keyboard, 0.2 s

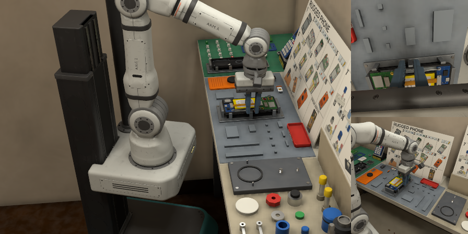R 184 886 1384, -4 100 1, -100 -4 -4, 15. Camera 930, -3 55 84, 100 6 0

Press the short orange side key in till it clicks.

> r2
